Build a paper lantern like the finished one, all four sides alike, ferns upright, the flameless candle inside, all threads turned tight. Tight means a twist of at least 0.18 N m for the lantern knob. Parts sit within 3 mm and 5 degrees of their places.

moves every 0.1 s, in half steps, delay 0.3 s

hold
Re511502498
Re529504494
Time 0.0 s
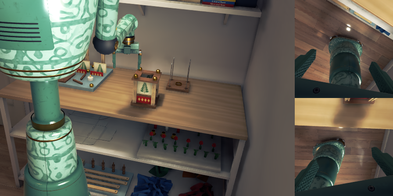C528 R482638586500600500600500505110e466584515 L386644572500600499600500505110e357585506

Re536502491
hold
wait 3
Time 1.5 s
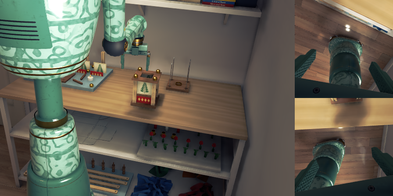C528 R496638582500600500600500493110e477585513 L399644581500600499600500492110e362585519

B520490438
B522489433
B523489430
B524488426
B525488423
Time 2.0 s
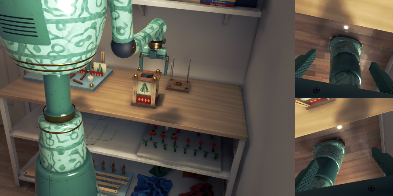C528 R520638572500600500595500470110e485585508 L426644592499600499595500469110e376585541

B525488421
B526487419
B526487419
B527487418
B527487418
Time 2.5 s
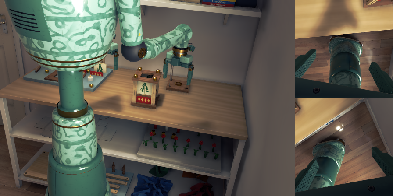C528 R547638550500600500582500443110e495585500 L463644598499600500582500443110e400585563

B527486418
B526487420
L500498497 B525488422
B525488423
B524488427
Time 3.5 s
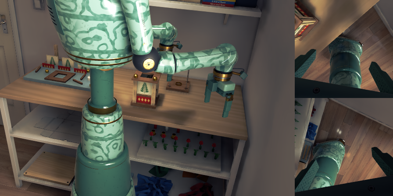C528 R576639488499600500536500407110e504585476 L533644575499600500535500406110e462585583

B515493454
B513494460
B511495466
B509496473
B507497480
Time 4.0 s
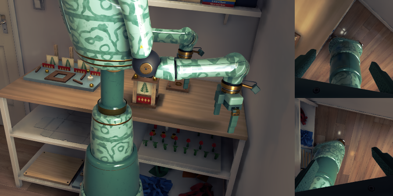C528 R577638468500600500519500402110e504585469 L550644561499600500518500402110e480585581

B505498486
R499498502 B502499493
hold
hold
hold
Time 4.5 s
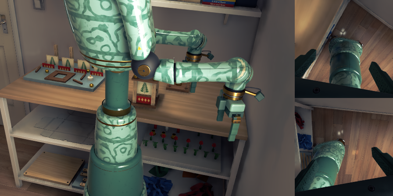C528 R576638458500600500510500401110e504585465 L557644553499600500510500400110e490585579

L500506507500496500500
L502518521499488502500e507500527
L503532544498478503500e514498555
L503544574496466505500e518494577
L502552603496454505500e519486596
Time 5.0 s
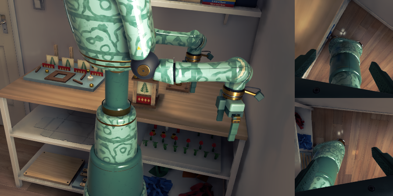C528 R576638458500600500510500401110e504585465 L557646555499600500514500401110e491585581

L504550631498442506500e520476609
L505540657501430506500e521464614
L508526676502424504500e515454615
L508510684503422500500e511448607
L506494675504426495500e505446592
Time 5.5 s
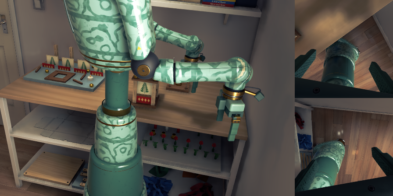C528 R576638458500600500510500401110e504585465 L558659586494600498559502420110e496580608

L506484655505436494500e500450574
L503480621505450494500e499460556
L501484577504468495500e497474535
L501490533502486497500
L500498507
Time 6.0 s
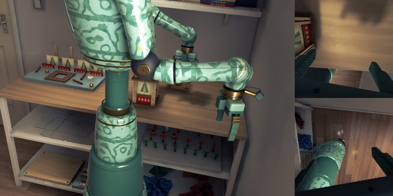C528 R576638458500600500510500401110e504585465 L559657631499600499596501472110e497566631

L500500500502500501500
hold
L498500499
hold
R500502500
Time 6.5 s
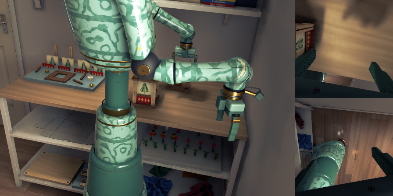C528 R576638458500600500510500401110e504585465 L560656635500600500598500479110e497565632

R500506500e500506500 Le496502505
R500508500e498510499
R498510499e498512499 L500498500
R498512499e500514500 Le494508508
R500514500e500516500 Le493510510
R500516500e500518500 L498498499e493510510
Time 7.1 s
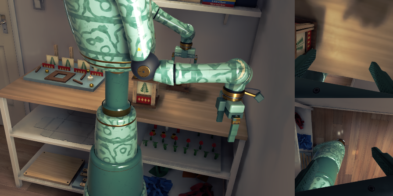C528 R576640458500600500510500401110e504587465 L560656635500600500598500478110e497566634

R500518500e500520500 Le493512513
R498522499e500524500 Le493514513
R500524500e500526500 Le493514513
R500526500e500526500 Le492514514
R500528500e500530500 Le492516514
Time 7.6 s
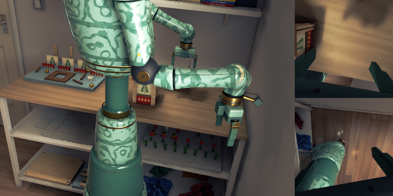C528 R576645458500600500510500401110e504592465 L559656635500600500598500479110e495569637

R498530499e498532499 Le494518515
R499532502e498534499 L500498500e494518515
R500534500e500536500 Le494520515
R498536499e500536500 Le494520515
R500536500e500538500 Le494520515
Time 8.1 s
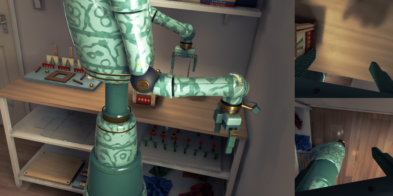C528 R576653458500600500510500401110e504600465 L560656635500600500598500479110e493574641

R500538500e500540500 Le495520516
R500540500e500542500 Le495520516
R498540499e500542500 Le495520516
R498542499e500542500 Le495520516
R500544500e499542502 L498498499e497520515
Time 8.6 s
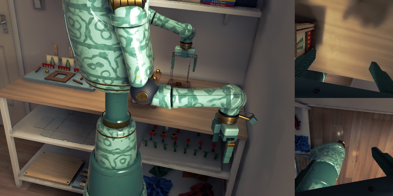C528 R576664458500600500510500401110e504611465 L560656635500600500598500479110e491580645

R500544500e500542503 Le497520515
R500544500e500542503 Le498520513
R500544500e499542502 Le498520513
R500546500e499542502 Le498520513
R500544500e499542502 Le501520513
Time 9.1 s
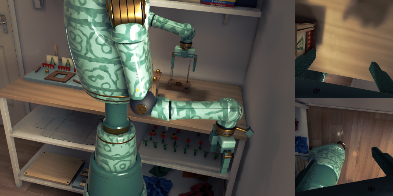C528 R576675458500600500510500401110e504621465 L560656635500600500598500479110e490584649

R499540502e500542500 Le501520513
R499540502e500542500 Le499518512
R498540499e500542500 Le499518512
R498540499e500542500 Le500518510
R500540500e500542500 Le500518510
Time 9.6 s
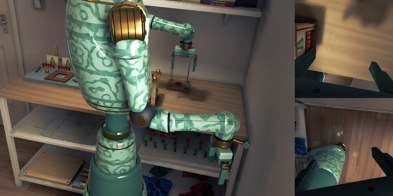C528 R576688458500600500510500401110e504635466 L560656635500600500598500479110e490591653

R500540500e500542500 L499500502e500518510
R500538500e500542500 Le500518510
R500538500e501542498 Le501518508
R500540500e500542500 Le501518508
R498540499e500542500 Le501518508
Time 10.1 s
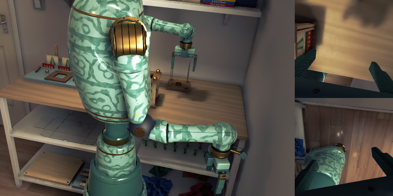C528 R576700458500600500510500401110e504646466 L560656635500600500598500479110e490596656

R498540499e500542500 Le501520508
R500538500e501542498 Le503520507
R500536500e501542498 L498500499e503520507
R500534500e501542498 Le503518507
R500532500e501542496 Le503520507
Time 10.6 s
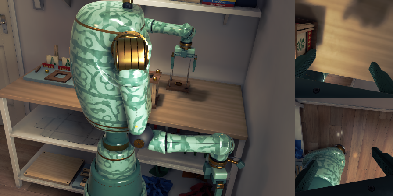C528 R575711458500600500510500401110e504658466 L560656635500600500598500479110e491601658

R500530500e501540496 Le504520505
R498530499e501534498 Le504516505
R498528499e500530500 L500500500e502514504
R500524500e500526500 Le503514502
R500522500e500524500 L500502500e503514502
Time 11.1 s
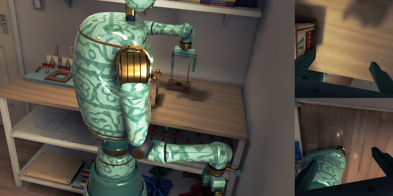C528 R576719458500600500510500401110e504667465 L559656635500600500598500479110e492605660

R498522499e500520500 Le502512501
R498520499e500518500 Le502510501
R500516500e500516500 Le502508501
R500512500e502514501 Le502508501
R500510500e500512500
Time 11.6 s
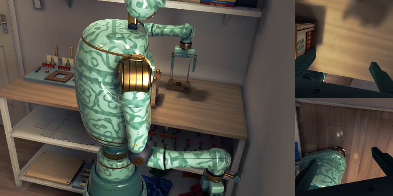C528 R576727458500600500510500401110e504675465 L560656635500600500598500479110e492609661

R500508500e500510500
R498506499e500506500 L498502499
hold
hold
R500500500
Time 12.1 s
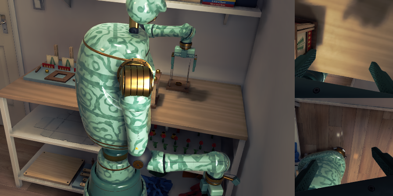C528 R576730458500600500510500401110e504678465 L560656635500600500598500479110e493611661

L500500500
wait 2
L500500520500502500460
L504500542500502500460
L505502565500500500460
L507502582500498500489
L509502596
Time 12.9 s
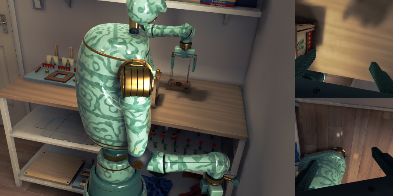C528 R576730458500600500510500401110e504678465 L560656637500600500598500478106e492610661

L510502601
L509502603
L509504603
L511510604
L510522601
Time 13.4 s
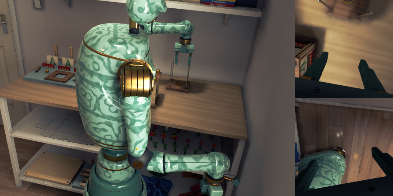C528 R576730458500600500510500401110e504678465 L562657660500600499598500479063e490608662

L510544589
L509562573
L505574551
L504576528
L502560514
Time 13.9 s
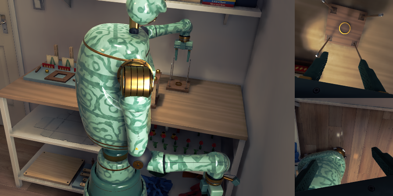C528 R576730458500600500510500401110e504678465 L564665689500600498598500479063e500618659

L502540504
L501520498
hold
L500500500
hold
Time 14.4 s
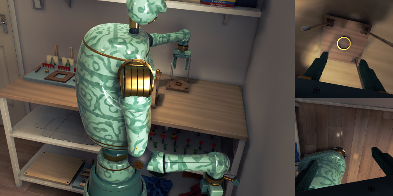C528 R576730458500600500510500401110e504678465 L565680695500600499598500479063e504624656

L500502500
L500514500
L499532502503498500500
L499552502
L499564502500498500500
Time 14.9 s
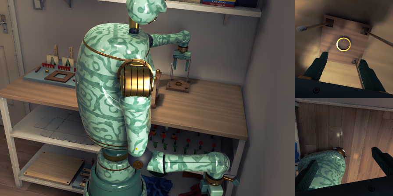C528 R576730458500600500510500401110e504678465 L565682695500600500598500479063e504624656

L500570500
L502568501
L500554500
L500540500
L499528502
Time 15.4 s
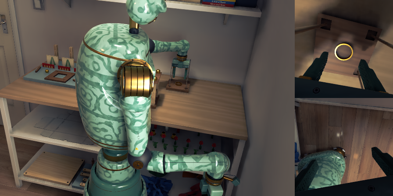C528 R576730458500600500510500401110e504678465 L565700696499600500598501480063e509631652

L500520500
hold
L500502500
hold
hold
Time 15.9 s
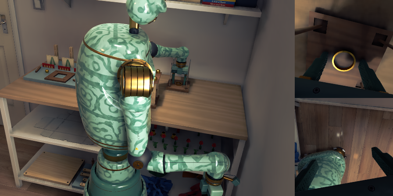C528 R576730458500600500510500401110e504678465 L565707696500600500598500480063e512634650

hold
hold
L500498500
L501498498
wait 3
L500498500500500500460
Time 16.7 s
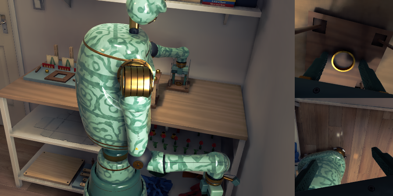C528 R576730458500600500510500401110e504678465 L565707696500600500598500480063e512634650

L500498500500500500460
L498498499500500500460
L500500500500500500490
L500492500500500500490
L500478500500500500490
L500464500
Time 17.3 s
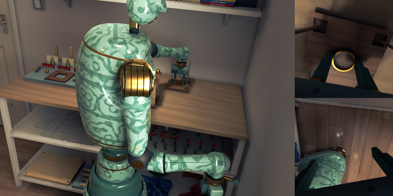C528 R576730458500600500510500401110e504678465 L565707696499600501598501480045e512634650

L498458499
L498462499
hold
L500490500
hold
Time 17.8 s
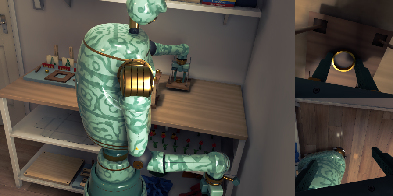C528 R576730458500600500510500401110e504678465 L565700696499600500598501480046e509632652

L498492499
hold
hold
hold
B498501499
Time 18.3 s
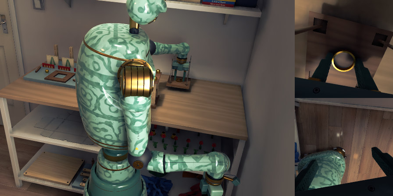C528 R576730458500600500510500401110e504678465 L565700696499600500598501480046e509631652

B493502500
B486505500
B478507500
B471510500
B465512501
B460514501
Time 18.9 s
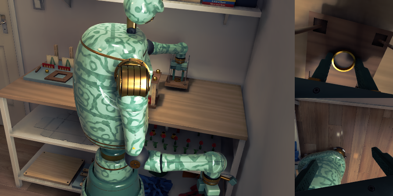C528 R571730459499600500510500401110e501678466 L561700697499600500598501480046e506631653

B455516500
B450517500
B447518500
B445519501
B444519501
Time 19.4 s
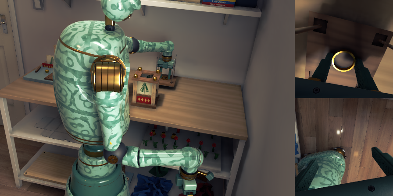C528 R546730465499600500511500401110e474678472 L535700703499600500598501480046e479631659

B444519501
B445519500
B448518500
B451517500
B454515501
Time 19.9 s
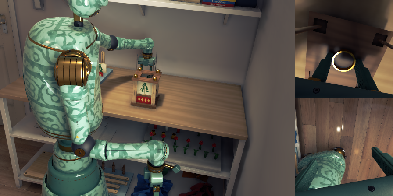C528 R514730473500600500511500401110e442678479 L502700711499600500598501480046e446631667

B459513501
B465512500
B472510500
B479507500
B486505500
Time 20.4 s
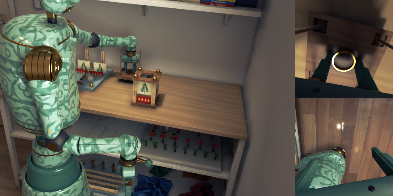C528 R489730479500600500511500401110e417678485 L477700716499600500598501481046e421631672

B493503500
hold
hold
hold
hold
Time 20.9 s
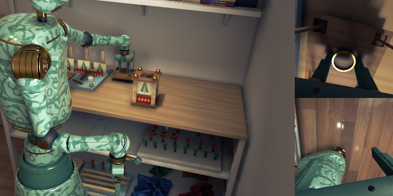C528 R482730481500600500511500401110e410678487 L470700718499600500598501481046e414631674

hold
hold
L495492479
L490492456
L484492434
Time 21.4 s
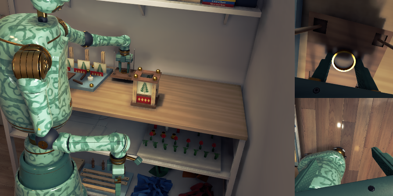C528 R482730481500600500511500401110e411678487 L470700718499600500598501481046e414631674

L480492419
L478492408
L477494402
L477494402
L477494402
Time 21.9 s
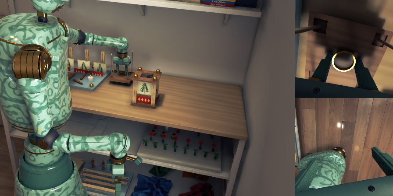C528 R482730481500600500511500401110e411678487 L467700703499600501598501481046e402630678

L476492404
L476492404
L479494403
L481494404
L479494403
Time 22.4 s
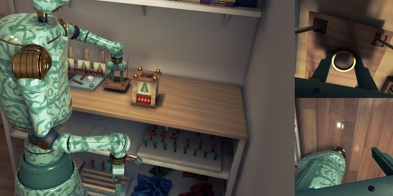C528 R482730481500600500511500401110e411678487 L461700676499600501598501481046e393623681

L479496406
L482504423
L486512441
L491518464
L495522484
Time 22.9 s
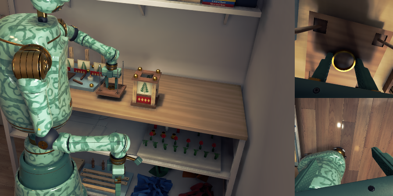C528 R482730480500600500511500401110e411678487 L456700651499600501598501481046e393625680

L498518496
L500510500
hold
L500498500
hold
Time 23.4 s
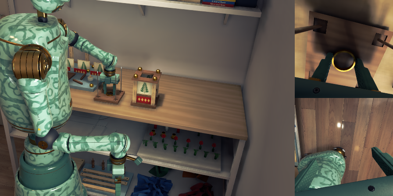C528 R482730481500600500511500401110e410678487 L454707644499600501598501481046e393632677

hold
L498504499500500500518
hold
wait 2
L500490500
L500472500
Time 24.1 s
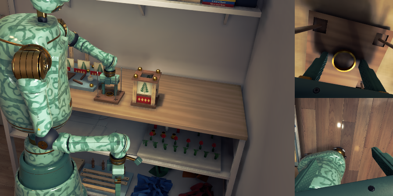C528 R482730480500600500511500401110e410678487 L454707644499600501598501480064e393633677

L500450500
L498432499
L498420499
L497416500
L500418500
